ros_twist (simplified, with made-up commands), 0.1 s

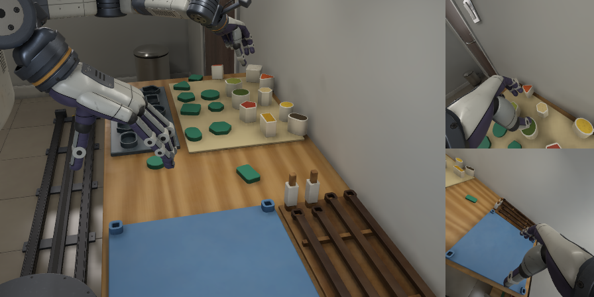R 371 -414 273, 0 0 -100, 100 0 0, 96, tips 15 -12 123, 21 106 124, 4 106 125, -13 107 122, -28 104 102. L 724 254 163, 38 -7 -92, -46 -88 -12, 59, tips 15 -10 124, 24 -83 125, 6 -84 125, -10 -40 66, -21 -39 60. Base. Camera 397 -931 582, 18 84 -51, 98 -21 -1

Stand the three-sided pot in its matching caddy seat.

right_twist: {linear: {x: 0.000, y: 0.000, z: 0.000}, angular: {x: 0.00, y: 0.00, z: 0.00}}
right_gripper: {position: 0.096}
right_thumb: {thumb_x: 0.000, thumb_y: 0.000, thumb_z: 0.000}
right_index: {index_x: 0.000, index_y: 0.000, index_z: 0.000}
right_middle: {middle_x: 0.000, middle_y: 0.000, middle_z: 0.000}
right_ring: {ring_x: 0.000, ring_y: 0.000, ring_z: 0.000}
right_little: {little_x: 0.000, little_y: 0.000, little_z: 0.000}
left_twist: {linear: {x: 0.099, y: 0.111, z: -0.090}, angular: {x: -0.13, y: -0.18, z: 0.71}}
left_gripper: {position: 0.059}
left_thumb: {thumb_x: 0.000, thumb_y: 0.000, thumb_z: 0.000}
left_index: {index_x: 0.000, index_y: 0.000, index_z: 0.000}
left_middle: {middle_x: 0.000, middle_y: 0.000, middle_z: 0.000}
left_ring: {ring_x: 0.000, ring_y: 0.000, ring_z: 0.000}
left_little: {little_x: 0.000, little_y: 0.000, little_z: 0.000}
cmd_vel: {linear: {x: 0.000, y: 0.000}, angular: {z: 0.00}}
